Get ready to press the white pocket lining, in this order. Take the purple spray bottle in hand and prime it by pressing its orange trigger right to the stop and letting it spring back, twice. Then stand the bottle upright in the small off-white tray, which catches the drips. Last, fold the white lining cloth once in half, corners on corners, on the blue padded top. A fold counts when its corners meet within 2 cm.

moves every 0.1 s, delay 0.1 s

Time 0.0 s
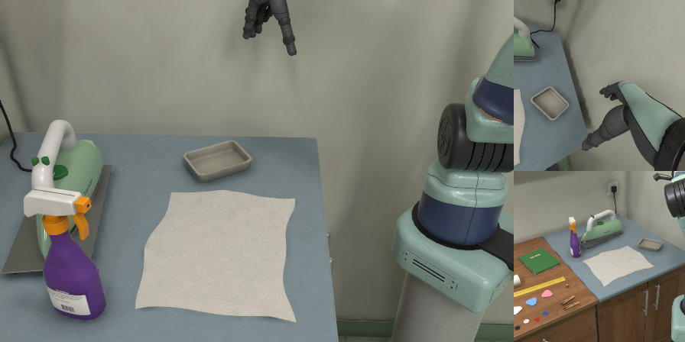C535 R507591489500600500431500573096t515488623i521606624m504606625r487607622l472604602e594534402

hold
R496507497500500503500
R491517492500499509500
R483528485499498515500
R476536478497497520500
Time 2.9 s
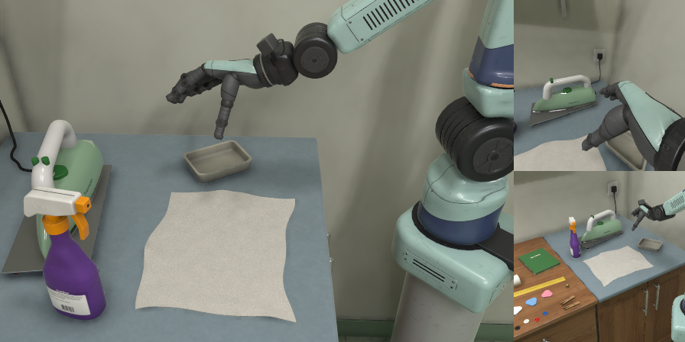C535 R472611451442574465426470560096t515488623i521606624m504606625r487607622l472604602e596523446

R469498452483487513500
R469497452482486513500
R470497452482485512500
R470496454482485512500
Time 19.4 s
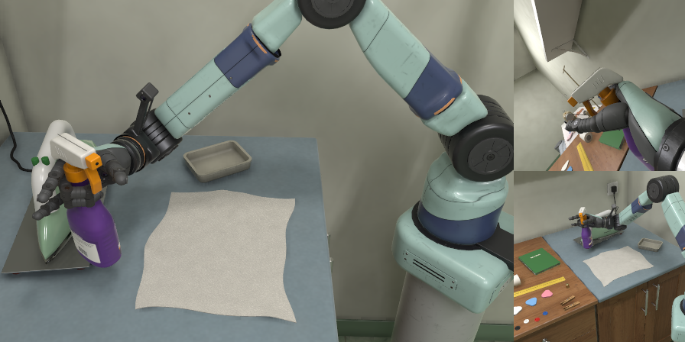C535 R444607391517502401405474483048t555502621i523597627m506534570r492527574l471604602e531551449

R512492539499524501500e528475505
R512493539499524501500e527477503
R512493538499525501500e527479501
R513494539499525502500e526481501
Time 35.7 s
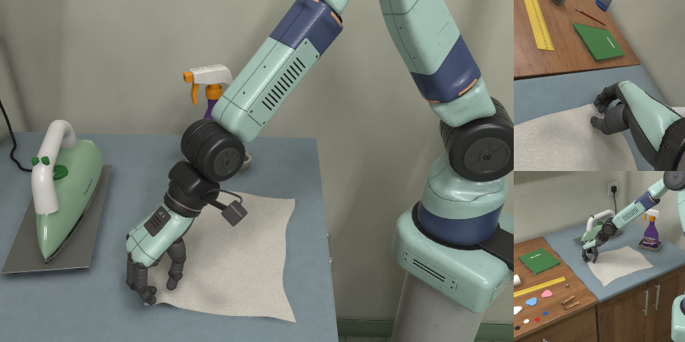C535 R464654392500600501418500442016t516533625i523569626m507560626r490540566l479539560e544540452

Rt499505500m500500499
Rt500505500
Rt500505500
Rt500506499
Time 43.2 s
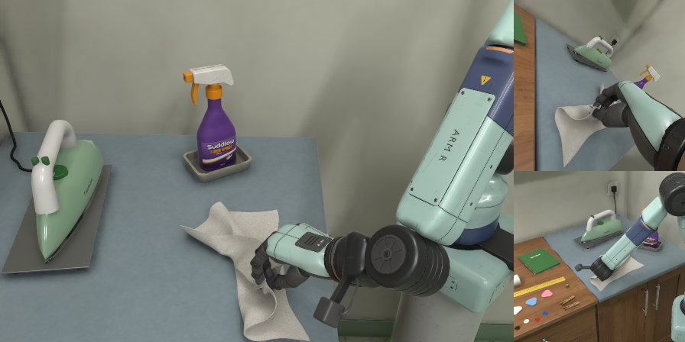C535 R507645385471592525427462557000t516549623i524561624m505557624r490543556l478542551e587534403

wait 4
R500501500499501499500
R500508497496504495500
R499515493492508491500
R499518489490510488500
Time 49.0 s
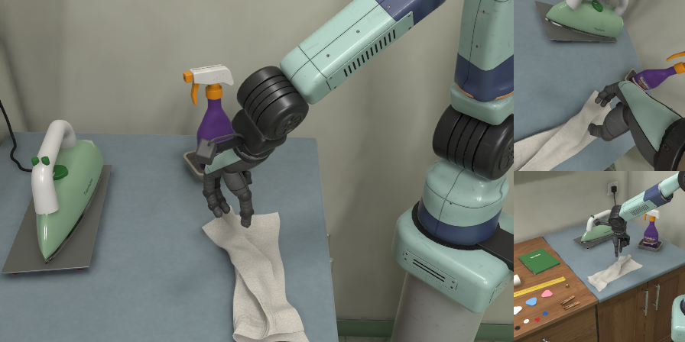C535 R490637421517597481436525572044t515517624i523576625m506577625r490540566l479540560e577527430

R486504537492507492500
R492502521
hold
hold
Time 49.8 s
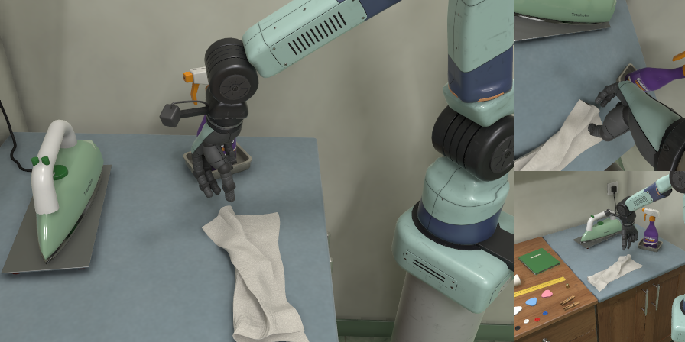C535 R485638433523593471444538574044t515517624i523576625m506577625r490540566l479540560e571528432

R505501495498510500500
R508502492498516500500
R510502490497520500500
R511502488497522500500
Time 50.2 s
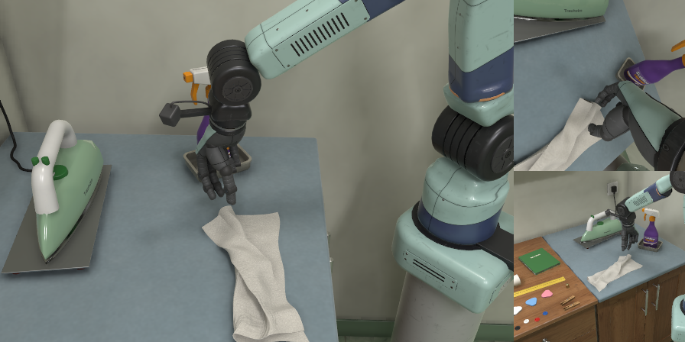C535 R487639431520592466453539579044t515517624i523576625m506577625r490540566l479540560e572528431

R512502488496524501500
R512502487496524501500
R513503488496524500500
R512503487496524500500
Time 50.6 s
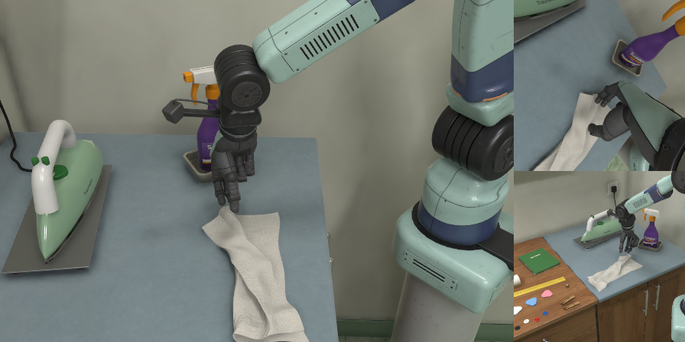C535 R490639427509591459475542587044t515517624i523576625m506577625r490540566l479540560e574528430

R512503487496524500500
R512502487496524500500
R513502488496524500500
R513502487496524500500
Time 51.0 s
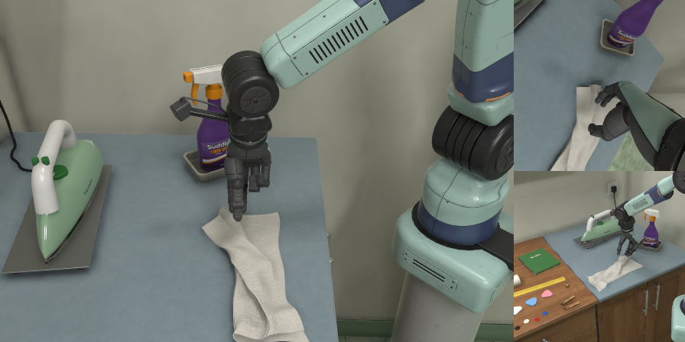C535 R494640422495588453502547588044t515517624i523576625m506577625r490540566l479540560e577527430

R513503487496525501500
R513503486496524501500
R513503486496524500500
R513502486496524500500
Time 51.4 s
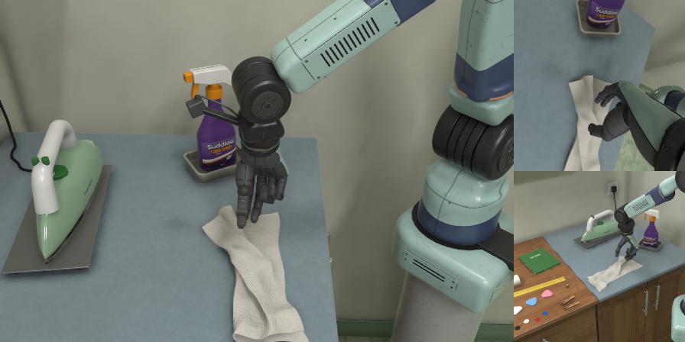C535 R498641417482586453525551582044t515517624i523576625m506577625r490540566l479540560e579527430

R512502486496524500500
R513502486496524500500
R512504486496524500500
R511508486496523501500
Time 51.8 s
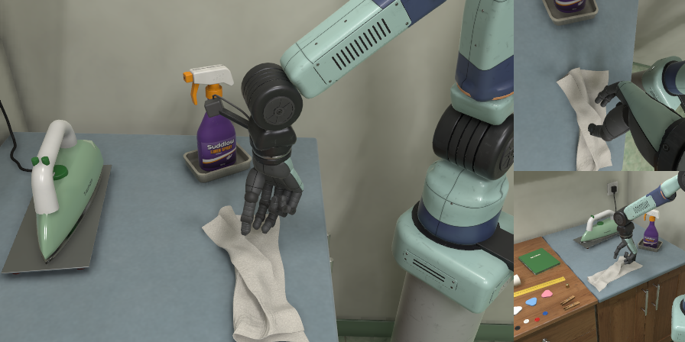C535 R501642413470584455544554572044t515517624i523576625m506577625r490540566l479540560e581526430

R509514487496521501500
R505521490497514500500
R500525493e486506482
R495520494
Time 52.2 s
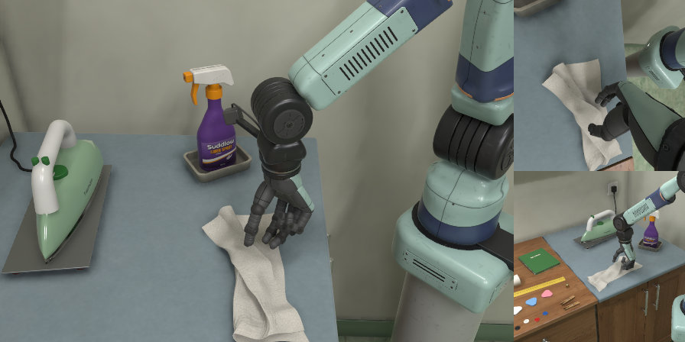C535 R503646410461583459558556559044t515517624i523576625m506577625r490540566l479540560e581526429

R492512493500501500500
R490504492
R490501492
R491500493
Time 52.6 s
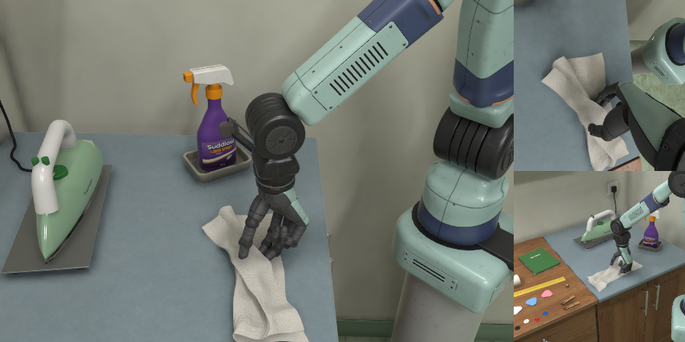C535 R501650407460582460559557558044t515517624i523576625m506577625r490540566l479540560e577528424

R493500494
R495499495
hold
hold
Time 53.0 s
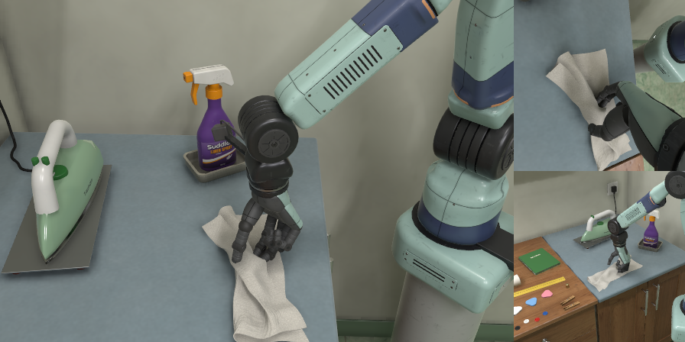C535 R498650405460582460559557558044t515517624i523576625m506577625r490540566l479540560e575529422

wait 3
R497499499
R495499498
R493498497
R493497497
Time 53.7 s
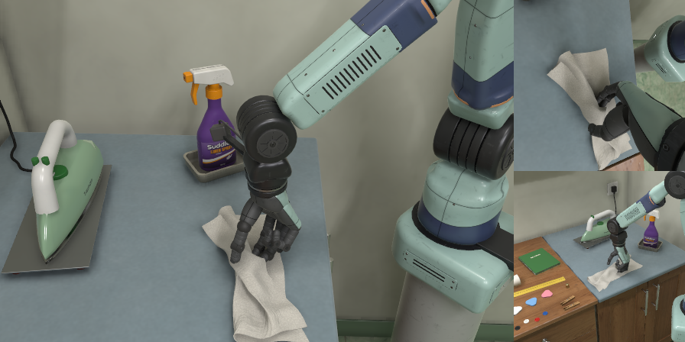C535 R497650405460582460559557558044t515517624i523576625m506577625r490540566l479540560e574530421

R493494498
R494492499
R494490501
R494490502
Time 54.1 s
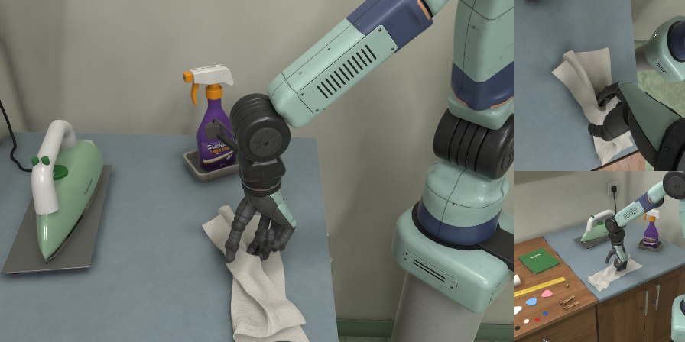C535 R495648404460583460559556558044t515517624i523576625m506577625r490540566l479540560e574530421

R494491505
R494493507
R495495506
hold
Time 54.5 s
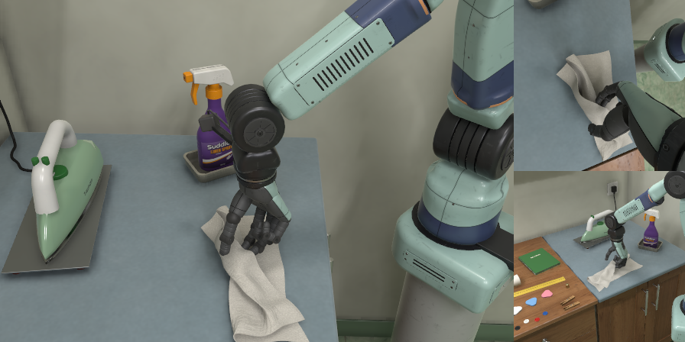C535 R493645406460582460559557558044t515517624i523576625m506577625r490540566l479540560e574529422

hold
hold
hold
hold
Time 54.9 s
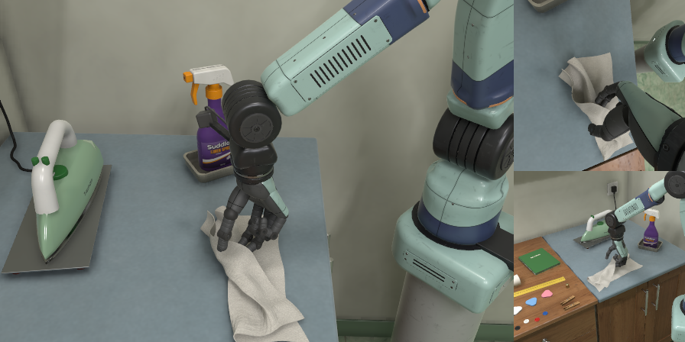C535 R493645406460582460559557558044t515517624i523576625m506577625r490540566l479540560e574529422

hold
R499500501
R495500503
R490501506
R484502510
R481503514
R479503518
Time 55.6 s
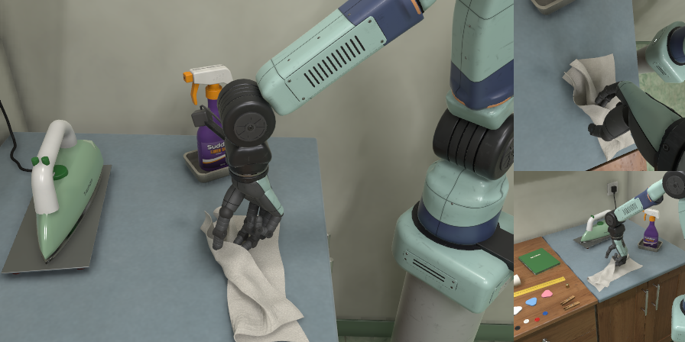C535 R489645408460583460559556558044t515517624i523576625m506577625r490540566l479540560e571531422

R479504521
R481504524
R484503525
R487503526
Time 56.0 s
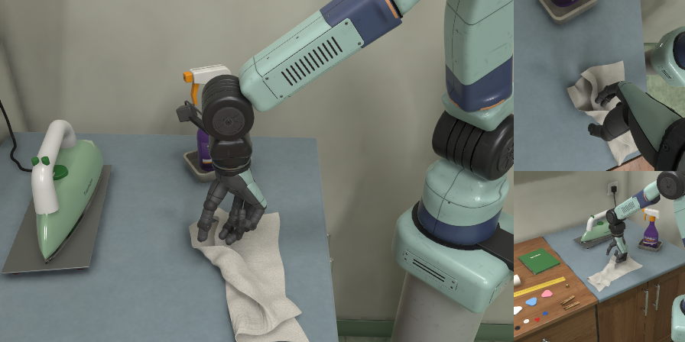C535 R483646415460582460559557558044t515517624i523576625m506577625r490540566l479540560e566532422

R488502525
R489502522
R491502517
R494501512
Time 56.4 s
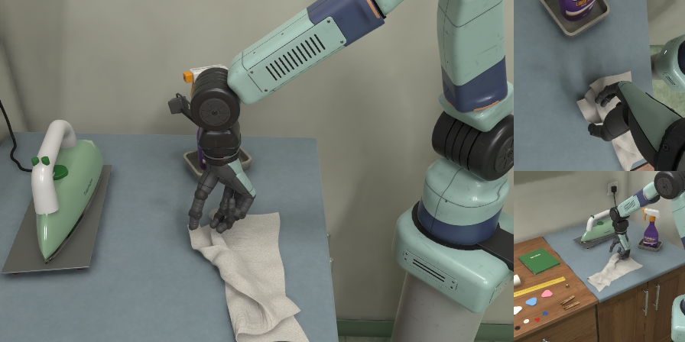C535 R479647423460582460559557558044t515517624i523576625m506577625r490540566l479540560e562533423

hold
hold
R500500501
hold
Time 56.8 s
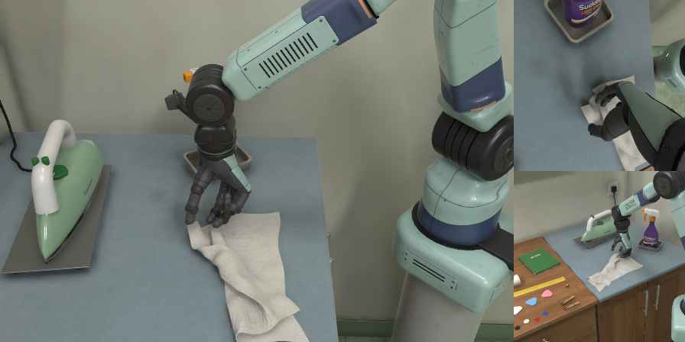C535 R478647425460582460559557558044t515517624i523576625m506577625r490540566l479540560e562534423

hold
R499488500500498500500
R499477500500496500500
R498476500500489500500
R497485500500483500500
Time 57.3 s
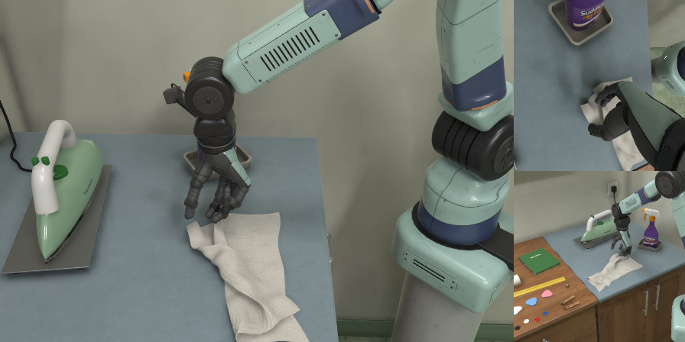C535 R478643425461582459557557560044t515517624i523576625m506577625r490540566l479540560e563533424

R496494501500478500500
R496498501500476500500
R496499501500476500500
R496499500500475500500
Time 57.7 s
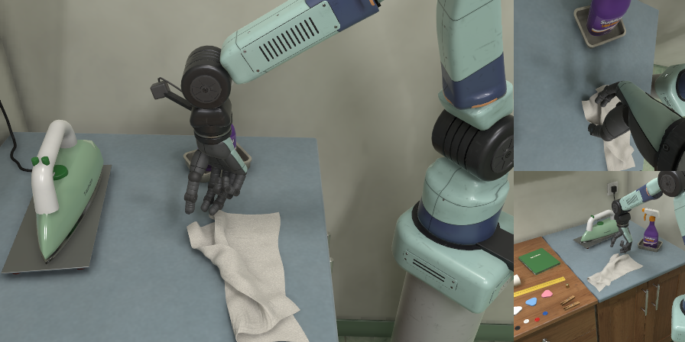C535 R477640425474582450539557573044t515517624i523576625m506577625r490540566l479540560e563532427

R496499500499475499500
R496499500499475499500
R496499500500476500500
R495499500500476500500
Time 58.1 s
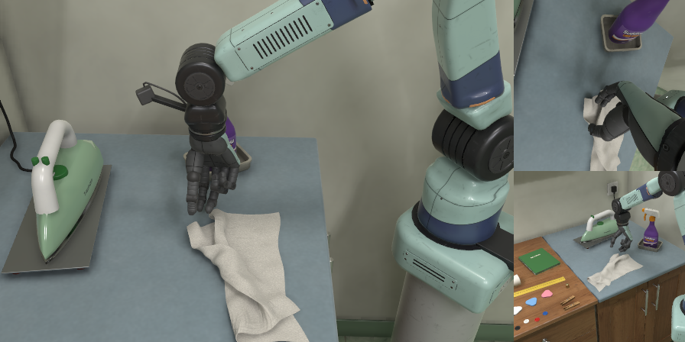C535 R476640425487582444521557580044t515517624i523576625m506577625r490540566l479540560e562532428

R495499500500475500500
R495499500500475500500
R496499499499475500500
R495499499499476500500e494502502
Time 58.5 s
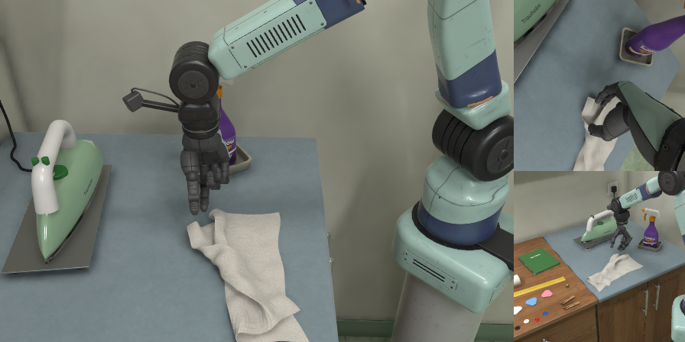C535 R475640425505582443495557582044t515517624i523576625m506577625r490540566l479540560e559533431

R495500499500476500500
R495500499500475500500
R496501499500475500500
R495500499500475500500
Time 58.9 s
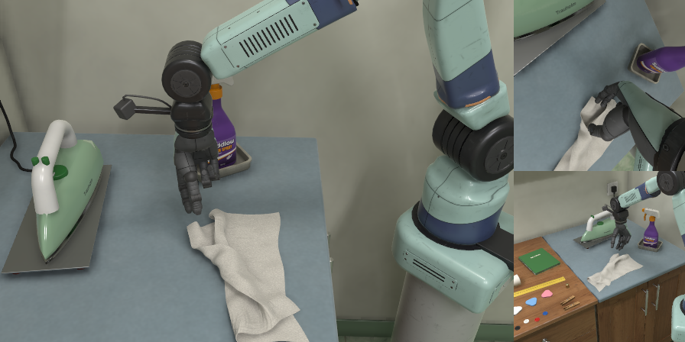C535 R474640425521582447473557577044t515517624i523576625m506577625r490540566l479540560e557534431

R496501498500475500500
R496501498499476500500
R496501498499476500500
R495501498499476500500
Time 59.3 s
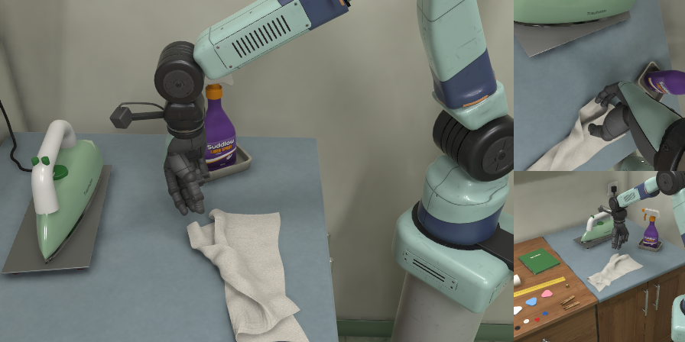C535 R474640424535582454453558566044t515517624i523576625m506577625r490540566l479540560e555535433

R495501498500475500500
R495501498500475500500
R496501498500475500500
R496502498500475500500
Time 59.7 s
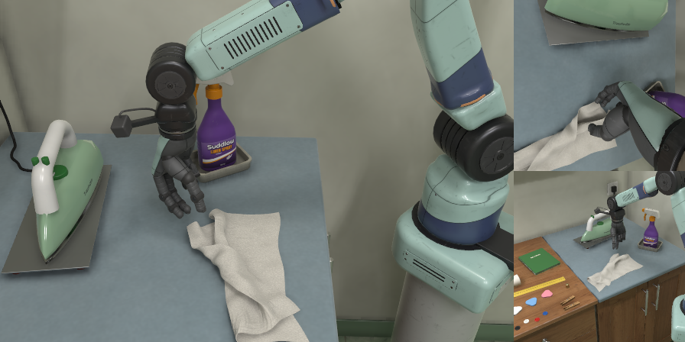C535 R472640424546582465436558551044t515517624i523576625m506577625r490540566l479540560e552536435

R496502497499475500500
R496502497499476500500
R496502497500476500500
R496502497500475500500
